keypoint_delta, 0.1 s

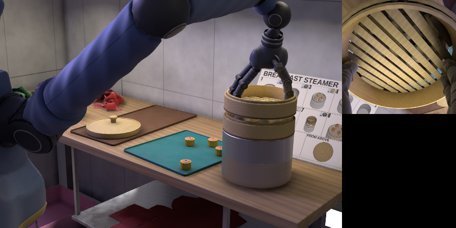R 276 370 1454, -6 95 31, -99 -1 -15, 152, tips 0 -86 178, 15 89 180, -15 89 179. Base. Camera 1455, 0 28 96, 100 0 0

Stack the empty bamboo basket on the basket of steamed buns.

R500499501500501499500501499t500470484i500528484m500519490 B500500500
